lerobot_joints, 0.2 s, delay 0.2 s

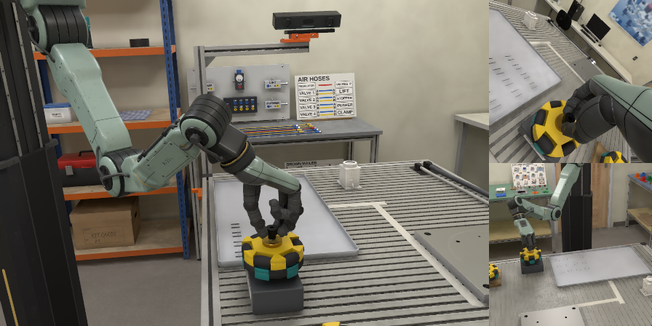R joints 38 34 90 35 -105 -53, 622 -264 155, 0 0 -100, 86 50 0, 15, tips 19 39 149, 31 74 150, 8 74 149, -13 49 76. Torso joints 731. Base. Camera 687 -980 517, -15 94 -30, 99 14 -4
{"j1.pos": 37.5, "j2.pos": 33.7, "j3.pos": 89.8, "j4.pos": 35.2, "j5.pos": -104.6, "j6.pos": -52.8, "grip.pos": 13, "thumb_x.pos": 19.0, "thumb_y.pos": 39.4, "thumb_z.pos": 148.5, "index_x.pos": 30.7, "index_y.pos": 73.9, "index_z.pos": 149.8, "middle_x.pos": 8.1, "middle_y.pos": 74.0, "middle_z.pos": 149.4, "ring_x.pos": -13.3, "ring_y.pos": 48.9, "ring_z.pos": 75.9, "t1.pos": 730.6, "forward.pos": 0.0, "left.pos": 0.0, "turn_left.pos": 0.0}

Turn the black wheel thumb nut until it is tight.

{"j1.pos": 32.2, "j2.pos": 25.3, "j3.pos": 104.8, "j4.pos": 14.1, "j5.pos": -95.4, "j6.pos": -18.2, "grip.pos": 0, "thumb_x.pos": 22.1, "thumb_y.pos": 57.5, "thumb_z.pos": 142.8, "index_x.pos": 29.2, "index_y.pos": 65.3, "index_z.pos": 147.0, "middle_x.pos": 8.0, "middle_y.pos": 65.2, "middle_z.pos": 145.6, "ring_x.pos": -13.3, "ring_y.pos": 48.9, "ring_z.pos": 71.3, "t1.pos": 730.7, "forward.pos": 0.0, "left.pos": 0.0, "turn_left.pos": 0.0}
